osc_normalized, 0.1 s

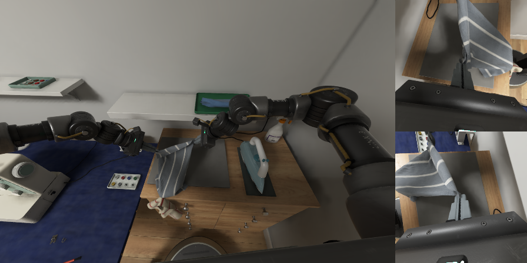R 554 -41 1033, 34 48 -81, 94 -14 32, 2. L 543 176 1004, 11 -65 -75, -95 14 -27, 2. Base. Head -5 45. Camera 131 -7 1525, 70 -6 -71, -9 -100 0

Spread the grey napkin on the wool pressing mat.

[0.042, -0.005, -0.054, -0.031, -0.030, -0.006, 0.94, 0.026, -0.004, -0.044, 0.004, -0.037, 0.004, 0.95, 0.000, 0.000, 0.000, 0.000, 0.000]
